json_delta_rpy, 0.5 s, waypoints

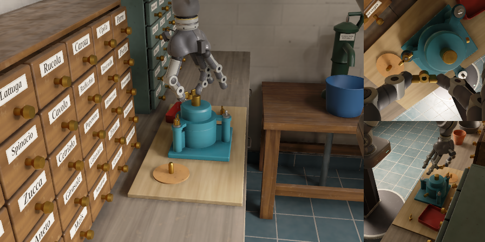R 627 9 1052, -2 -3 -100, -63 -78 4, 37, tips 0 -31 175, 30 101 175, 0 29 178, -30 100 174. Camera 394 1028 1453, 22 -88 -43, -97 -24 -2

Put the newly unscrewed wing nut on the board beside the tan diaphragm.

{"arm": {"position": {"x": -35.4, "y": 98.7, "z": -51.5}, "rotation": {"roll": 0.1, "pitch": 0.3, "yaw": 0.1}, "grip": 0.14, "thumb": {"thumb_x": 0.0, "thumb_y": 10.5, "thumb_z": -3.0}, "index": {"index_x": 0.0, "index_y": 6.9, "index_z": -4.0}, "middle": {"middle_x": 0.0, "middle_y": -16.6, "middle_z": -5.1}, "ring": {"ring_x": 0.0, "ring_y": -4.0, "ring_z": 2.0}}}
